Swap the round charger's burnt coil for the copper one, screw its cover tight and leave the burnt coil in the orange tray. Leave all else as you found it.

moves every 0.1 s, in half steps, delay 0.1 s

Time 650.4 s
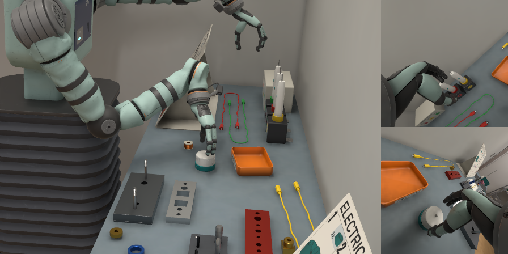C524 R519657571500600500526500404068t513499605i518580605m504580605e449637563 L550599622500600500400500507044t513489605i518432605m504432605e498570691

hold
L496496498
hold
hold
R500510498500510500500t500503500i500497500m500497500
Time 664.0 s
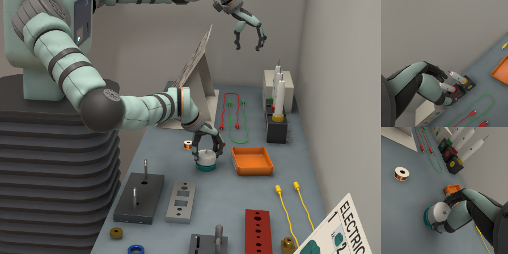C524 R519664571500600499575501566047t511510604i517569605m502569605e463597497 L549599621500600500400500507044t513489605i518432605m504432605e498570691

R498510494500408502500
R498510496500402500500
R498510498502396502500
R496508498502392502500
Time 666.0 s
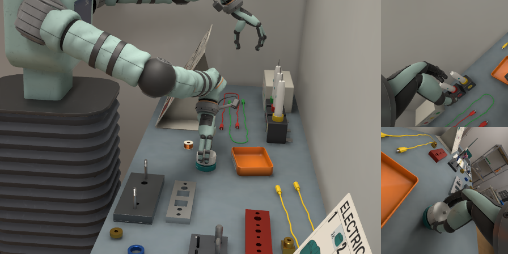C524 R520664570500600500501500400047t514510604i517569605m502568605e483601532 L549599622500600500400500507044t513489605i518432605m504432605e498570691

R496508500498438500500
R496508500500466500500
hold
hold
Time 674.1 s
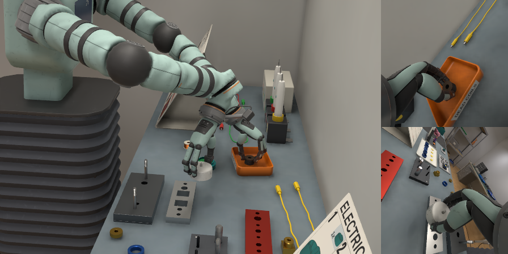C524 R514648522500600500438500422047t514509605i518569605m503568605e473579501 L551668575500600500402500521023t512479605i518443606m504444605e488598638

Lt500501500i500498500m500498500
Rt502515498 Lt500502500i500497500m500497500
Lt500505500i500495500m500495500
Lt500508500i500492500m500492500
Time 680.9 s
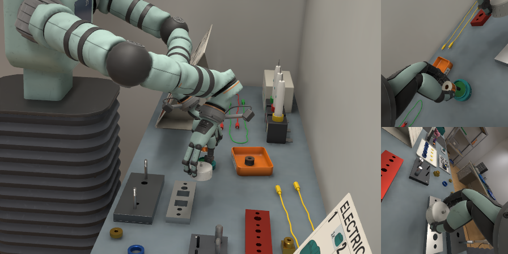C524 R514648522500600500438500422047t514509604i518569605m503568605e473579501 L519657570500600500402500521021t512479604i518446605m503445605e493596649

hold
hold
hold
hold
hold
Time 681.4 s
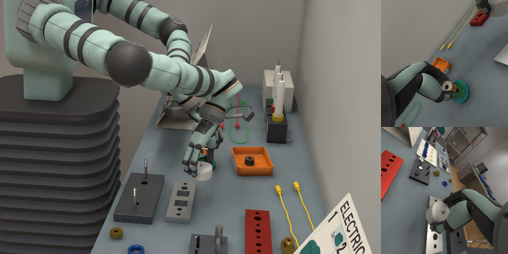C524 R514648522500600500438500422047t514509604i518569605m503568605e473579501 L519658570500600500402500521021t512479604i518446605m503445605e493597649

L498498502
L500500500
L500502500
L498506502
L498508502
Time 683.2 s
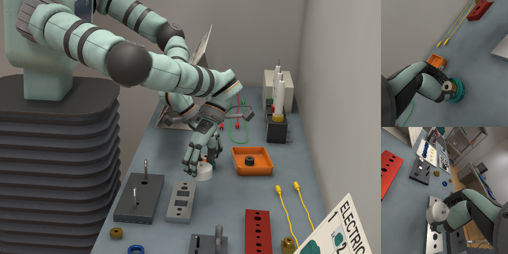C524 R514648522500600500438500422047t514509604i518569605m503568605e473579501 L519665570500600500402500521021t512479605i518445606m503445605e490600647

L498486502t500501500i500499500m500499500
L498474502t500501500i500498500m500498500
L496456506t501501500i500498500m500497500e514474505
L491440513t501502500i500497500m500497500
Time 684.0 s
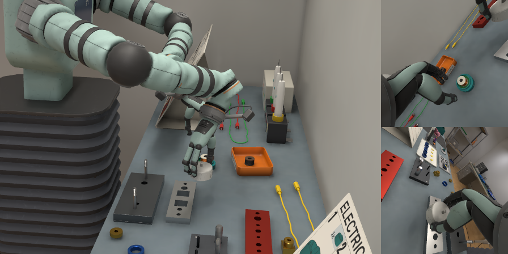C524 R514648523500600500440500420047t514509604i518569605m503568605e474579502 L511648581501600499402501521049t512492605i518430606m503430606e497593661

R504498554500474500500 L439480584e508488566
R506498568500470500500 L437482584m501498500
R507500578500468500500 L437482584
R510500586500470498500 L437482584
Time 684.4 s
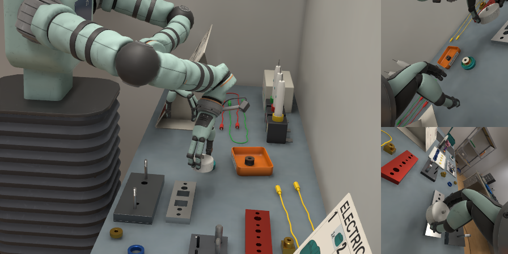C524 R515649537499600500458499409047t514509604i518569605m503568605e479581509 L498644599501600499402501521060t513497605i518424606m504425605e498591676

R510500592500470498500 L437482584
R508502592500470500500e528522560 L439484582
R508504592502468500500 L449486570
R508508586502470500500 L457488545e503474520
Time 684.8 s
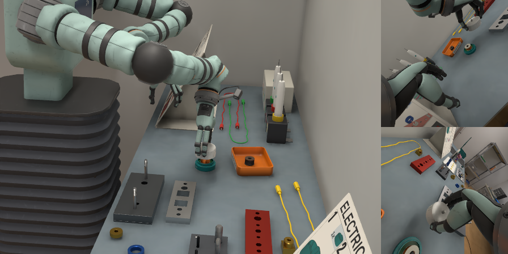C524 R518650557500600500481500402047t514509604i518569605m503568605e485585522 L486641616501600499402501521060t513497605i518424606m504425605e496589688

R507512568500472500500 L456492507496504504500e532386446
R505516548500474500500 L474498500498504504500e537300389
R502520532502476500500 L505496522506496500500e504284377
R499520518502478498500 L512494523508494499500e487370427
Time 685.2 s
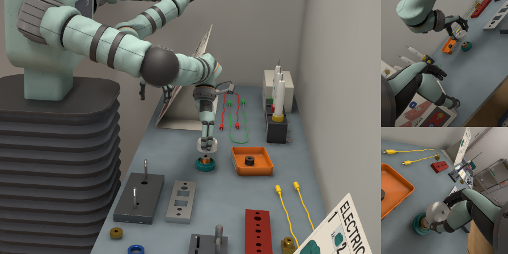C524 R520654569499600499501499400047t514509604i518569605m503568605e487591531 L482640620500600498402500522060t513497605i518424606m504425605e500555670

R497516510502482498500 Le493458478
R496510506500488498500
R500502504
R498500500500498500500
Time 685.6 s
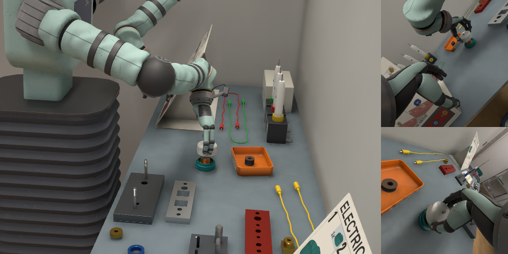C524 R520657571500600500511500401047t514509604i518569605m503568605e485595531 L482640622500600500402500521060t513497605i518424606m504425605e499550667

hold
R498496498
hold
hold
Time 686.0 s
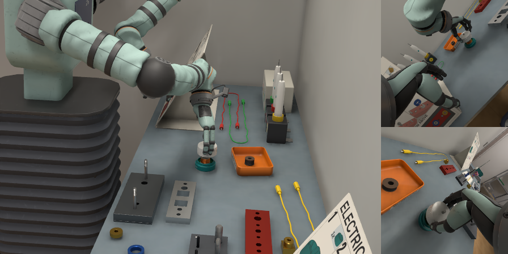C524 R520657570500600500511500401047t514509604i518569605m503568605e485595531 L482640621500600500402500521060t513497605i518424606m504425605e499550667

hold
R496504500500490500500
R494512498500480500500
R494516496500474500500
R496516498500470500500
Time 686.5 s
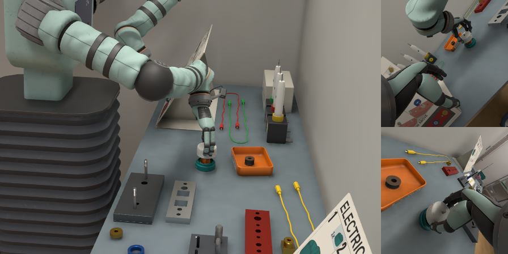C524 R519659570500600500521500402047t514509604i518569605m503568605e482600528 L482640621500600500402500521060t513497605i518424606m504425605e499550667

R498516500500472498500
R498514500500476498500
R498508500500484500500
R498502502500492500500
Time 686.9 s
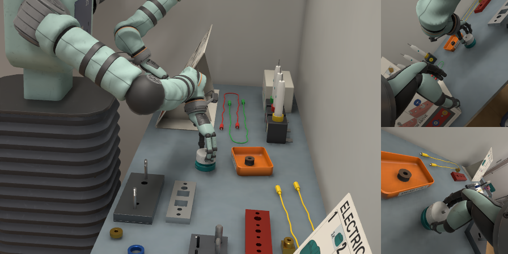C524 R519663570500600500540500408047t514509604i518569605m503568605e478606526 L482640621500600500402500521060t513497605i518424606m504425605e499550667

hold
R498500502 L500498500
hold
hold
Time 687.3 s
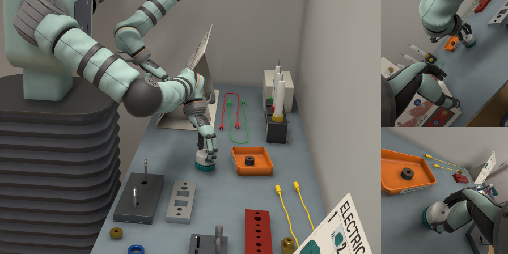C524 R519664570500600500542500409047t514509604i517569605m503568605e478606526 L482640621500600500402500521060t513497605i518424606m504425605e499550667

R498506500500506500500t500519498i500488499m501494499e496510506
R498510500500518500500t501529494i500481497m501490498e499510514
R498510500502538500500t503534491i500479495m501489497e512496525
R496510502502558500500t504535491i499478495m500488497
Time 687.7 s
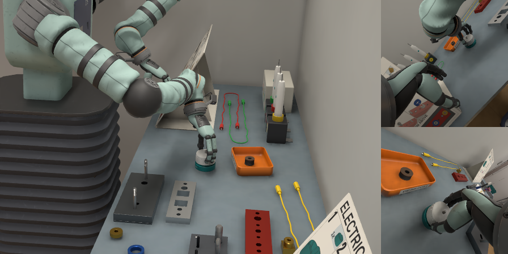C524 R519664570501600499533499405046t512509604i518568605m503567605e479606529 L482640621500600500402500521060t513497605i518424606m504425605e499550667

R496508502500582502500
R498508502500600502500
R498508502500606502500
R496508502502608500500
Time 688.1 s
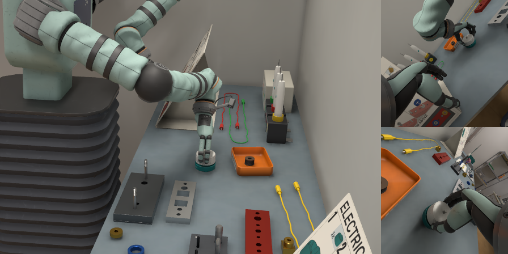C524 R519664570500600499470500405046t513510604i518569605m502568604e486597538 L482640621500600500402500521060t513497605i518424606m504425605e499550667

R496508502502610500500
R498508502500610500500
R498508502500610500500
R498508502500610500500
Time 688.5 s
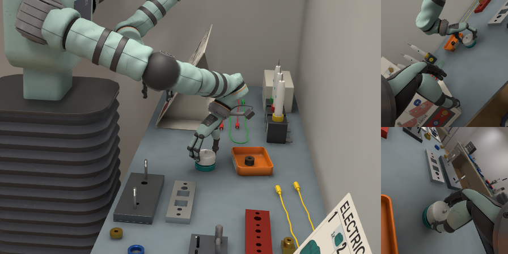C524 R519664571500600500410500457046t514510604i518569605m502567604e488595540 L482640621500600500402500521060t513497605i518424606m504425605e499550667

R498508502502608500500
R498508502502608500500
R498508502502610502500t500534491m501489499
R498508502500610502500
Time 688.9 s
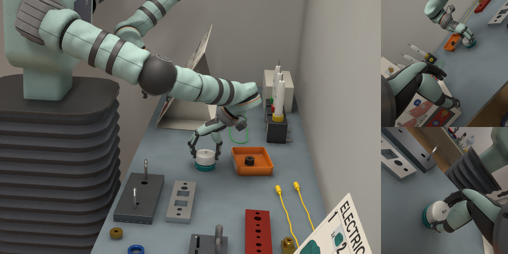C524 R519664571500600500407500537046t516509605i518569605m503567604e484596527 L482640621500600500402500521060t513497605i518424606m504425605e499550667

R498508502500608500500
R500508502502608500500e452506415
R500508502502610500500e451498421
R500508502500610500500
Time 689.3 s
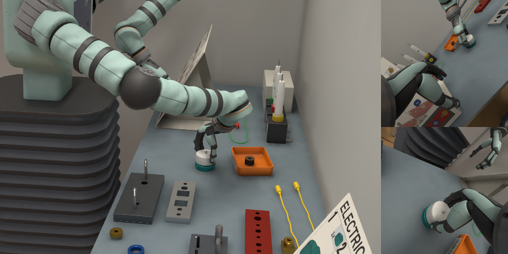C524 R519664571500600500463500593046t515509605i518568605m503566605e474596509 L482640621500600500402500521060t513497605i518424606m504425605e499550667

R500510500500608500500
R500510500500604500500
R498510500502594500500e480484473
R496510504504586500500e465536482
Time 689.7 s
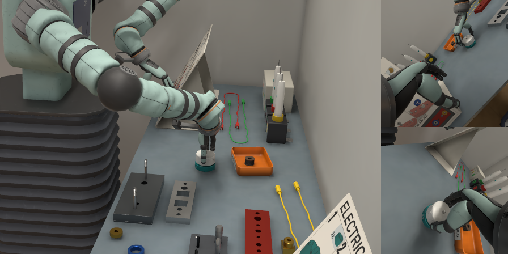C524 R520665570500600498541501591046t514509605i518568605m503566605e467591499 L482640621500600500402500521060t513497605i518424606m504425605e499550667

R496510504502588502500e448586495
R498510502500598500500e449600513
R498508500500606498500e462596533
R498508500500610498500
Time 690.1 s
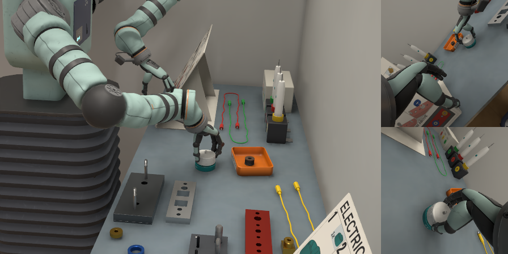C524 R519665571500600500590500544046t511509604i518567605m503567605e458608501 L482640621500600500402500521060t513497605i518424606m504425605e499550667

R498508500500610500500
R498508500500610500500
R498508500500610500500
R498508500498610500500
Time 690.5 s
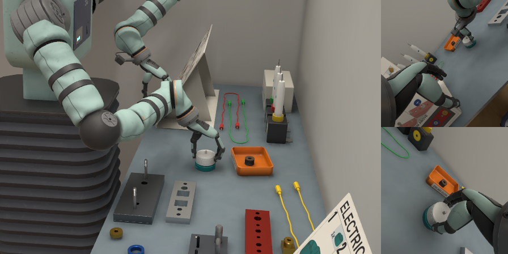C524 R519665570500600501593500464046t511509604i518567605m503567605e455628520 L482640621500600500402500521060t513497605i518424606m504425605e499550667

R498506502498610500500e476570656
R498506502498610500500
R496508502498602500500e488518653
R494508502498584500500e502494616
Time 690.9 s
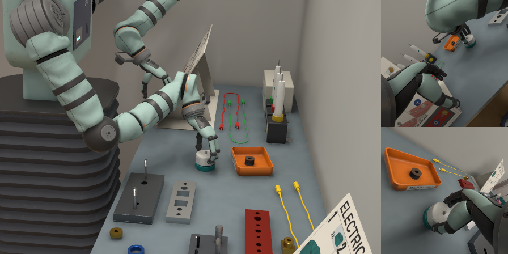C524 R519665570500600500538500407046t510509604i518567605m503567605e451638554 L482640621500600500402500521060t513497605i518424606m504425605e499550667

R494506502500560500500t503522497i499487499m501493499
R494502502500530500500t500504500i500498500m500499500
R496500502t499499500i500501500m500501500
Rt499498500m500501500
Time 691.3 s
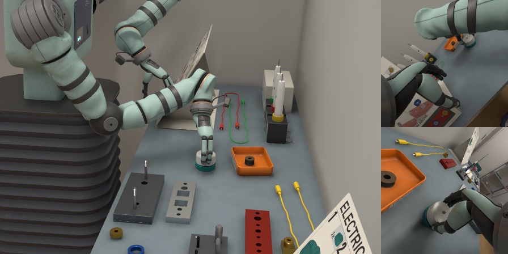C524 R519665570500600500502500400048t511508604i518569605m503568605e451636566 L482640621500600500402500521060t513497605i518424606m504425605e499550667

Rt499498500i500501500m500501500
Rt499498500i500501500m500502500
Rt500494500i500507500m500507500
Rt501491500i499513500m500512500
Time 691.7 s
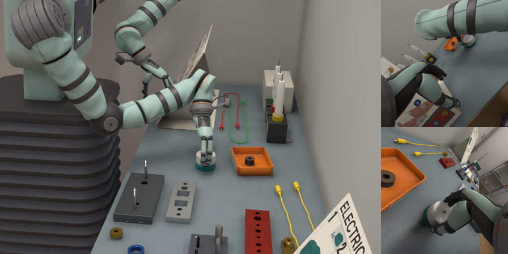C524 R519665570500600500502500400053t510505604i518571605m503571605e451636566 L482640621500600500402500521060t513497605i518424606m504425605e499550667

Rt502494500i499510500m500508500
Ri500502500
R498496498500490500500t501496500i500501500m501504500
R500494500500460500500t501495500i500503500m501505500
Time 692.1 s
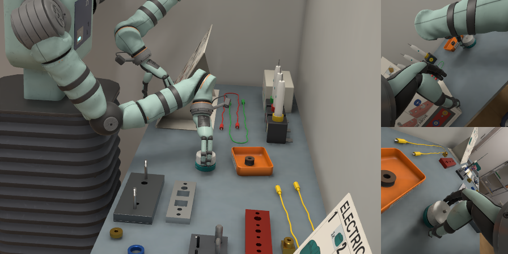C524 R519665571500600500503500400070t512498604i518581605m503580605e451637565 L482640621500600500402500521060t513497605i518424606m504425605e499550667

R500494500500432500500e498512404
R500494500500410500500m500502500
R500494500502396500500
R496496500502392502500
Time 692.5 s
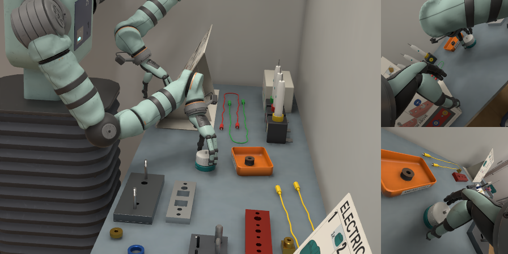C524 R520664571501600499556499417079t513494604i518585605m504584605e453635537 L482640621500600500402500521060t513497605i518424606m504425605e499550667

R496496500500390502500
R496494500500390502500
R496494500502392502500
R496496502502390502500e508410409
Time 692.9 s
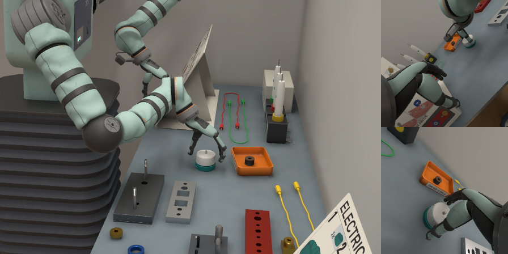C524 R519664571500600499599500484079t513494604i518585605m504585605e457618508 L482640621500600500402500521060t513497605i518424606m504425605e499550667

R498496502502390502500
R498496500502390502500
R498494498502392502500
R500494498504400502500
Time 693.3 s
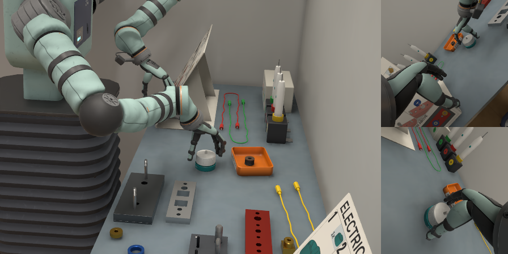C524 R518664571499600498578502563079t513494604i518585605m504585605e461599498 L482640621500600500402500521060t513497605i518424606m504425605e499550667

R504494498502406500500
R504492500502402500500
R500492502502394502500
R498494504504392500500
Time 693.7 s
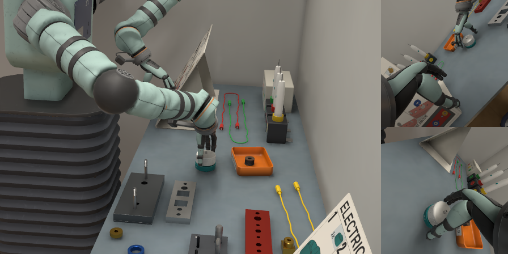C524 R519664570500600498514502599079t513494604i518585605m504585605e469595503 L482640621500600500402500521060t513497605i518424606m504425605e499550667

R498496504502392500500
R500494502500392500500
R500494502500392502500
R498496502498390500500
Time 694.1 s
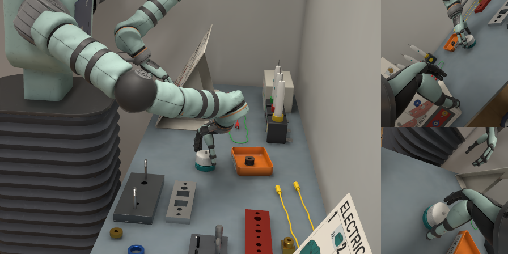C524 R519664570500600501437499578079t513494604i518585605m504585605e480597519 L482640621500600500402500521060t513497605i518424606m504425605e499550667

R498496502498390498500
R500496500498392500500
R500496500496392500500
R500496502498392498500e518488559
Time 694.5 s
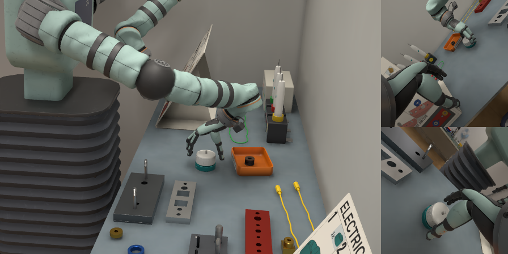C524 R519664570499600501400499506079t513494604i518585605m504585605e486596536 L482640621500600500402500521060t513497605i518424606m504425605e499550666

R500496502498392498500
R498496500498392498500
R498498500498392498500t500503500i500496500m500497500
R498498500498392498500t500505500i500494500m500495500e495510490
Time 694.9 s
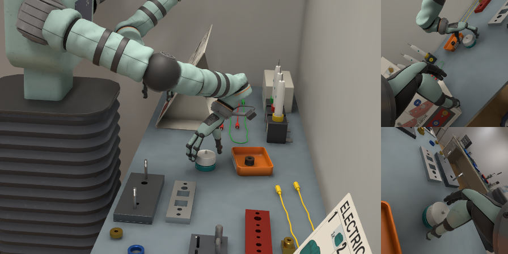C524 R519664570500600501428500431078t513494604i518584605m504585605e487596540 L482640621500600500402500521060t513497605i518424606m504425605e499550667

R498496502498394500500t500505500i500495500m500495500e493506478
R498496502500394500500t500504500i500496500m500495500
R498498500500398500500t500501500i500499500m500499500
R498498500500418500500t500509501i500493501m500497500
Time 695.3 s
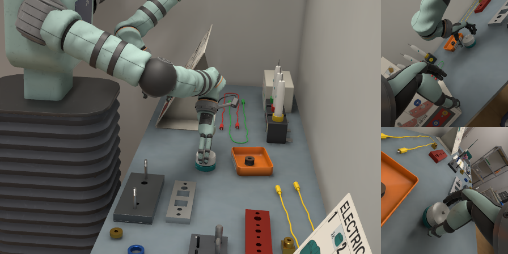C524 R520664571500600500502500400066t513500605i518578605m504578605e483601532 L482640621500600500402500521060t513497605i518424606m504425605e499550667

R498496500500442500500t500502500i500499500m500498500
R498496502500468498500t500506500i500495500m500497500
R498498502500486498500t501516499i500490499m500494499
R498498500500494500500t500498500i500502500m500501500
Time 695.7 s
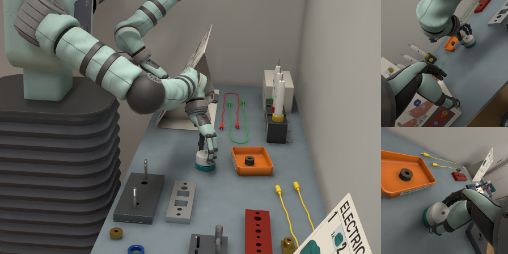C524 R519663571500600500539500408057t513505605i518573605m504576605e479605527 L482640621500600500402500521060t513497605i518424606m504425605e499550667

R498498500i500506500m500502500
Rt499492499i500506500
Rt500496499
Rt500499500i500501500
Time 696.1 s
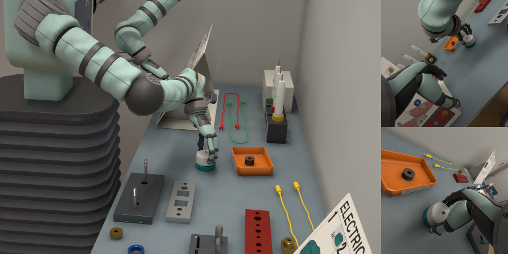C524 R519664571500600500541500409062t513502605i518577605m504576605e479605527 L482640621500600500402500521060t513497605i518424606m504425605e499550667

Ri500499500
Rt500506500i500496500m500495500
Rt500504500
R500496500t500504500i500495500m500495500
Rt500504500i500495500m500495500
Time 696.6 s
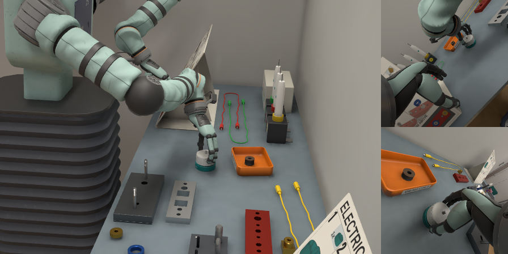C524 R520664571500600500540500409055t513505605i518574605m504572605e479605527 L482640621500600500402500521060t513497605i518424606m504425605e499550667

Ri500495500m500495500
Rt500504500i500495500m499500500
Rt500506500m500498500
Rt501522497i500487499m500492499
Rt503536490i499477495m501487497
Rt503540488i499474494m500486497
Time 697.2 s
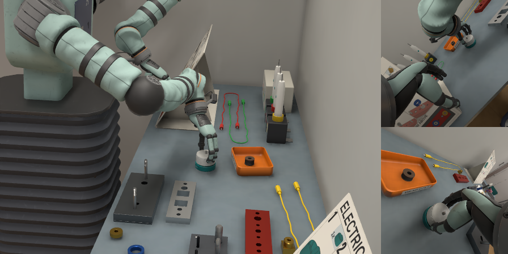C524 R520664571500600500540500409048t513509605i518569606m503569605e479605527 L482640621500600500402500521060t513497605i518424606m504425605e499550667

R498500500500504500500t503540487i499472493m500483496
R498508500500512500500
R496510500500526500500m501483496
R496510500500546500500
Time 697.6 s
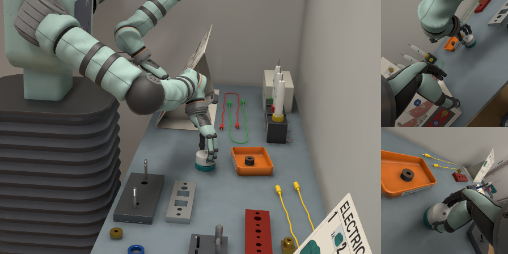C524 R520664571500600500534500406046t512510605i518568605m503569605e480604529 L482640621500600500402500521060t513497605i518424606m504425605e499550667

R496510500500568502500
R496510500500588502500
R496510500500602502500
R496508500500606500500
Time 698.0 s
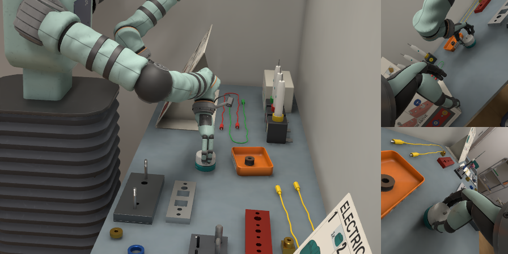C524 R520664570500600500479500402046t512511604i518568605m503569605e486597538 L482640621500600500402500521060t513497605i518424606m504425605e499550667

R494508500500606500500
R494508502502606500500
R496508502502606500500
R496508502500606500500
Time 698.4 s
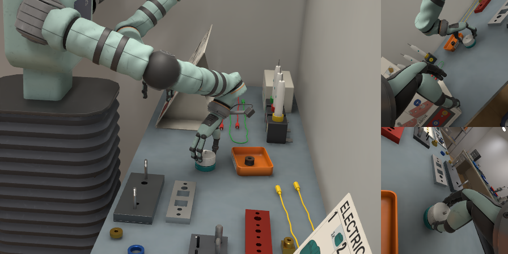C524 R520664570500600500415500447046t513511605i518569605m503569605e488594541 L482640621500600500402500521060t513497605i518424606m504425605e499550667

R496508504500606500500
R496508504502606500500
R496508504502606500500
R498508504500606500500
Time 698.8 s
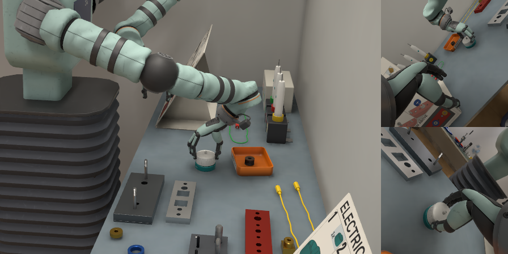C524 R519664570500600500403500524045t515511605i518568605m504569605e485595530 L482640621500600500402500521060t513497605i518424606m504425605e499550667

R498508504500606500500e465508420
R498508504502606500500e456506415
R498508504502606500500t500540486m500485497e450504417
R500508504500606500500
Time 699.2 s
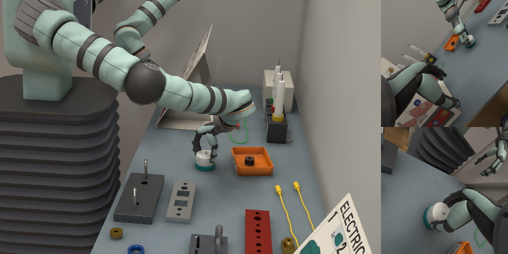C524 R519664570500600500450500586046t515510605i518568605m503568605e476595512 L482640621500600500402500521060t513497605i518424606m504425605e499550667

R500510502500606500500
R500512502498606498500
R502512502498602498500
R498514502502590500500t502541486e480496477
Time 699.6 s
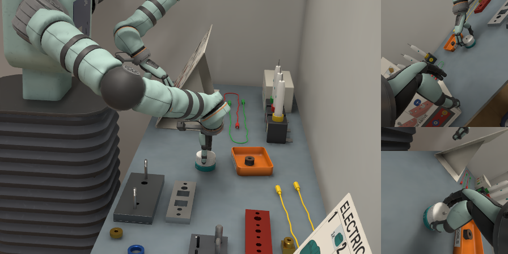C524 R519664571500600498527502596046t515509604i518567605m503568605e469589500 L482640621500600500402500521060t513497605i518424606m504425605e499550667

R498514502502582502500e459554485
R498516502500590502500e448592497
R498518500500600500500
R500518500500606498500
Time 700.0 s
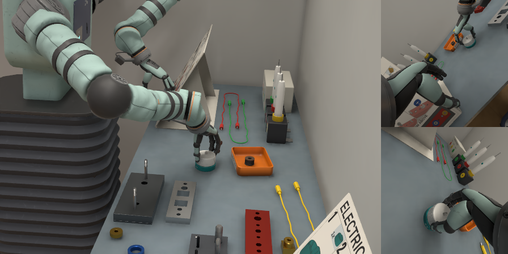C524 R519665571499600500581501559046t514509604i517567605m503567605e460603499 L482640621500600500402500521060t513497605i518424606m504425605e499550667

R500518500498608498500
R500520500498608500500
R498520498498606500500
R498520498498606502500
